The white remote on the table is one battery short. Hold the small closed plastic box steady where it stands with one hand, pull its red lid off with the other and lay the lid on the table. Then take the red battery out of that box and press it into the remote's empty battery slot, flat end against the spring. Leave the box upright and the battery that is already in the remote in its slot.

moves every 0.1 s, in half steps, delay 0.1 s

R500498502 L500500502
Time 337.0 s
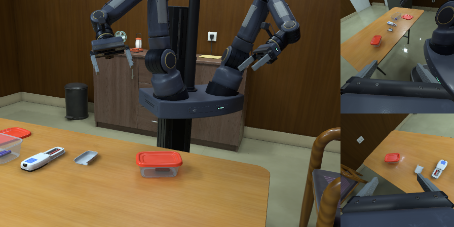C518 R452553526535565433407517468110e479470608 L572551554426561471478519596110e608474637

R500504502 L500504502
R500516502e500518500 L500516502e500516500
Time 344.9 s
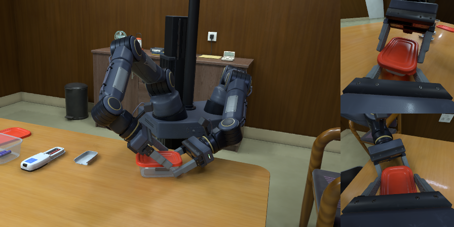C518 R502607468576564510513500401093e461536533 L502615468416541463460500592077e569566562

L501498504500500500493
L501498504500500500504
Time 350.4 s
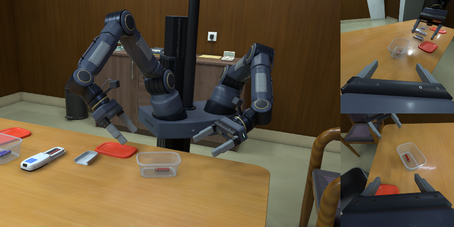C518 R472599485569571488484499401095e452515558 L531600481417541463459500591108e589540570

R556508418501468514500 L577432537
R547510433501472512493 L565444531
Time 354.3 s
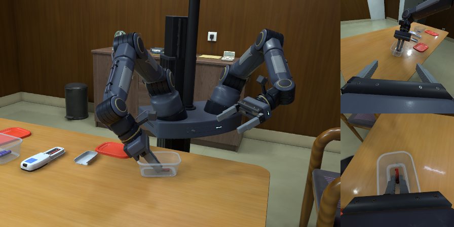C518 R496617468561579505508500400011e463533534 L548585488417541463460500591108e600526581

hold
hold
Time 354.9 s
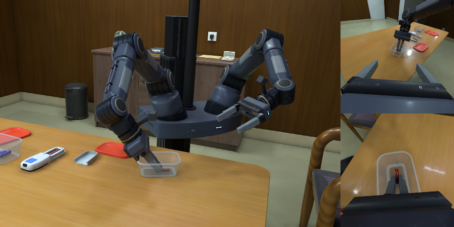C518 R496617468561579505508501400009e463533534 L548585488417541463460500592108e600526581

R486426501
R480420503500504500500
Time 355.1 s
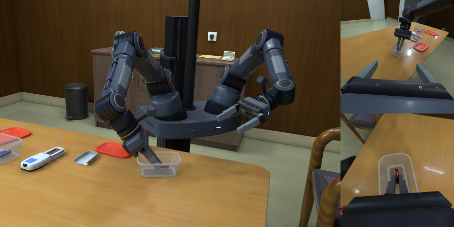C518 R495612468561579505508501400009e463531536 L548585488417541463460500592108e600526581

R469434508500516502500
R460456514502528501500
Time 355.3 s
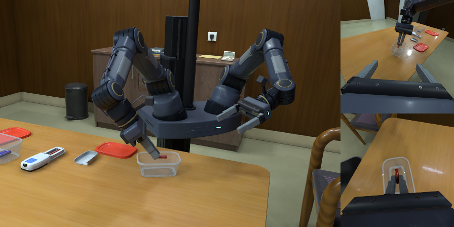C518 R493604468561579505507500400009e463528538 L548585488417541463460500592108e600526581

R457478519505534503500
R456494521505536503500
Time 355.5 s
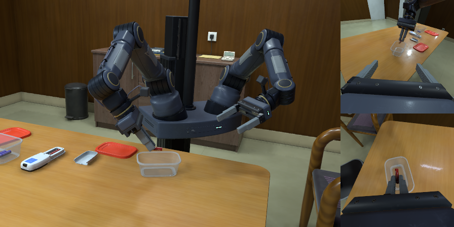C518 R489599469561579499497501400009e461523542 L548585488417541463460500592108e600526581

R458500521505536503500
R457500519505536503500
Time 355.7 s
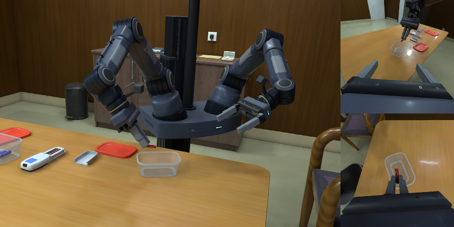C518 R484598471560580493484503401009e460520547 L548585488417541463460500592108e600526581

R455500519505536503500
R456500521503538503500
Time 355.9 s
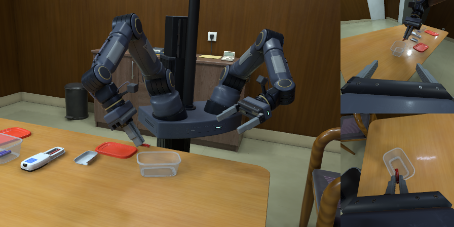C518 R480598473557581486471505404009e460517550 L548585488417541463460500592108e600526581

R456500521503538503500
R454498522505538503500
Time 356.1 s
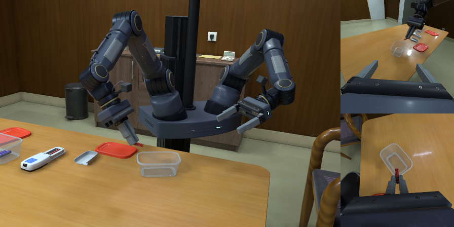C518 R475599475554582480458506409009e459514554 L548585488417541463460500592108e600526581

R454500522505536505500
R454500522505536505500
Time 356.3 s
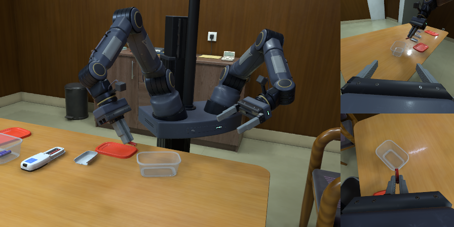C518 R470599477550582474446507416009e459511558 L548585488417541463460500592108e600526581

R454500522505536503500
R454500522505538503500
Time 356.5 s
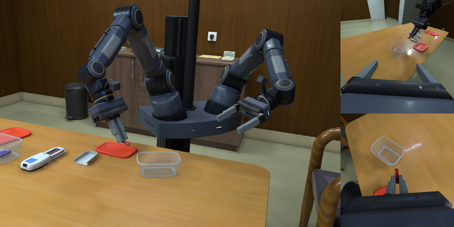C518 R465599479545584469435507424009e459509561 L548585488417541463460500592108e600526581

R454502522503538503500
R454500522503538505500
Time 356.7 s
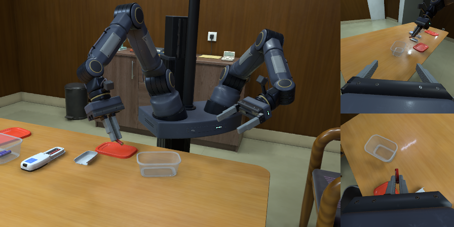C518 R460599481540585465425508434009e459507564 L548585488417541463460500592108e600526581

R452500522505536505500
R454500524505536503500
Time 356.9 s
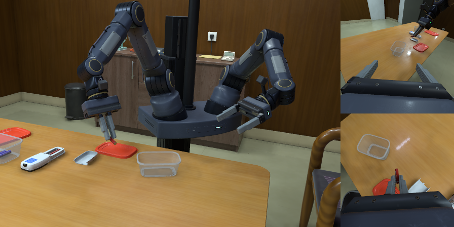C518 R455600483533586461417508445009e460506567 L548585488417541463460500592108e600526581

R454502524505536503500
R454502524505536503500
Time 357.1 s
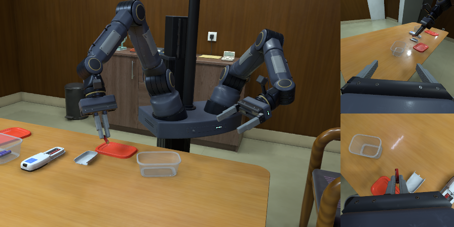C518 R450600485527587458410508457009e460504569 L548585488417541463460500592108e600526581

R452502524505538503500
R452502524505538503500
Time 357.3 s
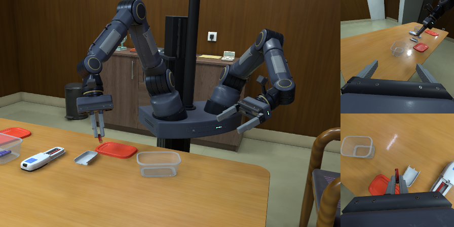C518 R445600488521588457405507470009e461503571 L548585488417541463460500592108e600526580

R452500524503538505500
R452500524503538505500
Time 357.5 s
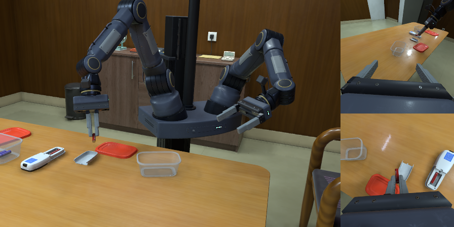C518 R439601491512589456401507487009e462502573 L548585488417541463460500592108e600526580

R453502526505536503500
R453502526505536503500
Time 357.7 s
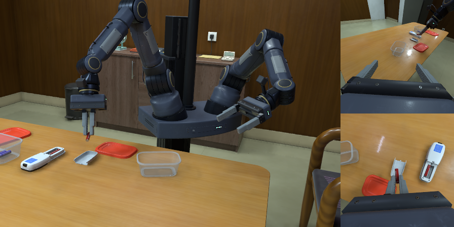C518 R435601493506589456400505497009e462502574 L548585488417541463460500592108e600526580

R453502526505538503500
R453502526505538505500
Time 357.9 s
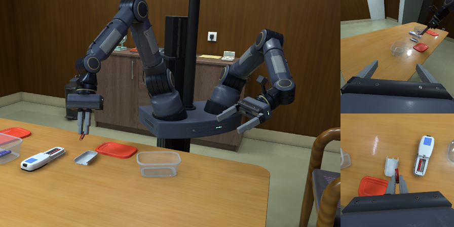C518 R429602496498591458401504514009e463501575 L548585488417541463460500592108e600526580

R453502528505536505500
R455502526505536503500
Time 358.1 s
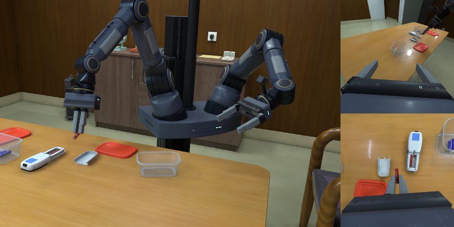C518 R424602498491591460404502528009e463501574 L548585488417541463460500592108e600526580

R462500522503530503500
R471500517503524503500
